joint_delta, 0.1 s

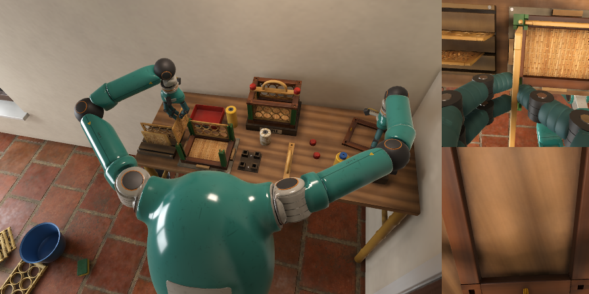R joints 79 87 -67 58 101 -80 14, 511 -604 38, -1 0 -100, 91 -41 0, 126, tips 0 -101 126, 12 102 129, -12 102 129. L joints 114 72 -64 111 -73 103 -30, 447 194 231, 0 5 -100, -14 -99 -5, 0, tips 0 9 145, 12 -8 146, -12 -8 146. Torso joints 413. Base. Camera -303 -187 1106, 56 18 -81, 13 -98 -13

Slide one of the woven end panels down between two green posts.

Rt500500500i500500500m500500500 L494501499504495495501500t500480490i500515493m500515493 B500500500
